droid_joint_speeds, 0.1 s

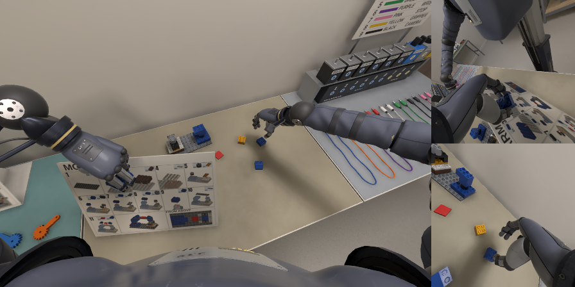R joints 68 47 -95 93 55 -35 29, 572 -176 95, 0 0 -100, 84 54 0, 43, tips 15 18 124, 24 76 125, 7 75 125, -10 40 66, -21 39 60. L joints 63 88 -67 137 120 -72 -67, 268 242 279, 0 0 -100, 34 94 0, 26, tips 15 -25 124, 23 -66 125, 6 -67 125, -10 -43 56, -22 -42 51. Torso joints 833. Base. Head 2 57. Camera 120 2 690, 54 2 -84, 3 -100 0

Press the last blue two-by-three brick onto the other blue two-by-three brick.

[0.00, 0.00, 0.00, 0.00, -0.01, 0.00, 0.00, 0.55, 0.000, 0.000, 0.000, 0.000, 0.000, 0.000, 0.000, 0.000, 0.000, 0.000, 0.000, 0.000, 0.000, 0.000, 0.000, 0.30, -0.48, 0.25, 0.03, -0.26, 0.21, 1.35, 0.88, 0.000, 0.000, 0.000, 0.000, 0.000, 0.000, 0.000, 0.000, 0.000, 0.000, 0.000, 0.000, 0.000, 0.000, 0.000, 0.001, 0.000, 0.000, 0.00, 0.00, 0.00]
